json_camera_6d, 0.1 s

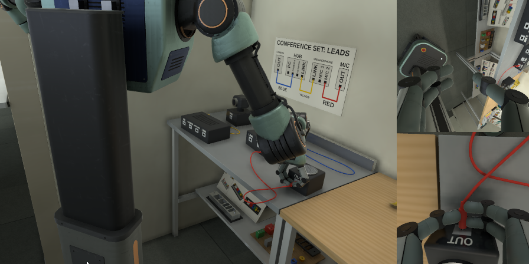R 333 193 1056, 4 96 26, -59 -19 78, 4, tips 0 -11 128, 12 9 130, -12 10 130. L -402 -76 1259, 55 80 25, 80 -59 11, 30, tips 0 24 146, 12 -23 147, -12 -23 147. Base. Camera 608, 3 -92 -39
{"right": {"position": [0.333, 0.193, 1.056], "rotation": [-0.806, 0.190, -0.561, -0.591, -0.189, 0.784], "gripper": 0.004, "thumb": [0.000, -0.011, 0.128], "index": [0.012, 0.009, 0.130], "middle": [-0.012, 0.010, 0.130]}, "left": {"position": [-0.402, -0.076, 1.259], "rotation": [-0.232, -0.138, 0.963, 0.802, -0.588, 0.109], "gripper": 0.030, "thumb": [0.000, 0.024, 0.146], "index": [0.012, -0.023, 0.147], "middle": [-0.012, -0.023, 0.147]}, "base": [0.000, 0.000, 0.000]}

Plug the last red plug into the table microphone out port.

{"right": {"position": [0.337, 0.193, 1.055], "rotation": [-0.808, 0.190, -0.557, -0.556, 0.066, 0.829], "gripper": 0.000, "thumb": [0.000, 0.001, 0.120], "index": [0.012, -0.002, 0.124], "middle": [-0.012, -0.001, 0.124]}, "left": {"position": [-0.401, -0.077, 1.259], "rotation": [-0.232, -0.137, 0.963, 0.802, -0.587, 0.110], "gripper": 0.030, "thumb": [0.000, 0.024, 0.146], "index": [0.012, -0.023, 0.147], "middle": [-0.012, -0.023, 0.147]}, "base": [0.000, 0.000, 0.000]}
